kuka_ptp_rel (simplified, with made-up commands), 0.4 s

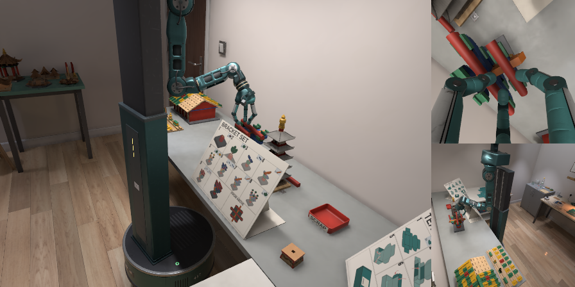R joints 33 -9 122 -30 -80 -135, 301 -216 221, 5 -6 -100, -15 99 -7, 31, tips 0 -21 152, 26 15 153, -17 10 153. Torso joints 833. Base. Camera -648 -1053 729, 60 66 -45, 75 -66 5

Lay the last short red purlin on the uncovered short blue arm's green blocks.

PTP_REL {A1 0.47, A2 1.95, A3 -1.75, A4 0.55, A5 0.25, A6 -0.91}
GRIP(36.5)
SET_thumb({thumb_x 0.0, thumb_y -7.0, thumb_z 1.0})
SET_index({index_x -2.7, index_y -1.1, index_z -0.5})
SET_middle({middle_x -8.2, middle_y 4.8, middle_z -0.4})
